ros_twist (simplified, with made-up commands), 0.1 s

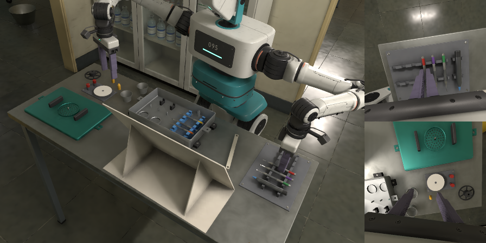R 456 -294 985, 0 0 -100, -12 -99 0, 70. L 279 466 880, 0 0 -100, 98 19 0, 6. Base. Camera 1078 686 1714, -56 -50 -66, -70 72 5

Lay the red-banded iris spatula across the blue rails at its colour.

right_twist: {linear: {x: 0.000, y: 0.000, z: 0.000}, angular: {x: 0.00, y: 0.00, z: 0.00}}
right_gripper: {position: 0.070}
left_twist: {linear: {x: 0.004, y: -0.009, z: 0.100}, angular: {x: 0.00, y: 0.00, z: 0.00}}
left_gripper: {position: 0.000}
cmd_vel: {linear: {x: 0.000, y: 0.000}, angular: {z: 0.00}}
